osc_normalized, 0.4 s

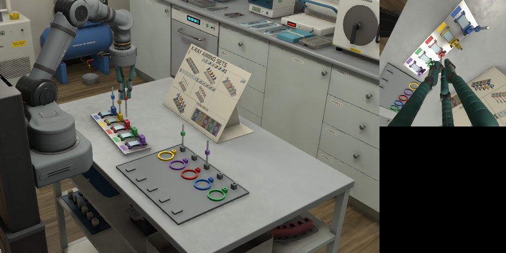R 461 264 156, 1 1 -100, 11 99 1, 16. Base. Camera -405 -1285 951, 54 70 -47, 80 -60 2

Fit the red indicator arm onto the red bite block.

[-0.001, 0.002, -0.020, 0.000, 0.000, 0.000, 0.81, 0.000, 0.000, 0.000]
